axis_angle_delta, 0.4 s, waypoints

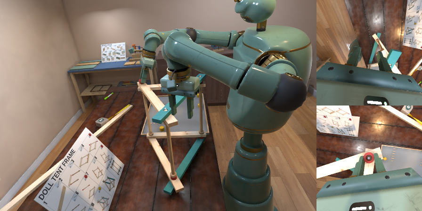R 583 13 431, 35 13 -93, 35 -94 0, 28. L 367 428 471, 0 0 -100, 91 -42 0, 48. Base. Camera 332 1014 825, 16 -86 -48, -99 -12 -12

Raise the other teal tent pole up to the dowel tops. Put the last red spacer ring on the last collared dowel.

right position: 0.0 0.0 -0.5; gripper: 0.0
left position: 0.0 0.0 0.0
base: 0.0 0.0 0.0
